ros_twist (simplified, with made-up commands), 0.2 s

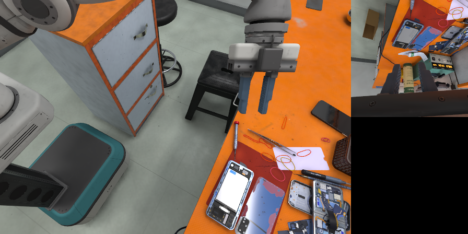R 322 -696 199, -59 -30 -75, 46 -89 0, 30. Camera 78 -651 516, 41 23 -88, 48 -88 -1

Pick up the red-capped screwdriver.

twist: {linear: {x: 0.000, y: 0.000, z: -0.094}, angular: {x: 0.00, y: 0.00, z: 0.00}}
gripper: {position: 0.030}
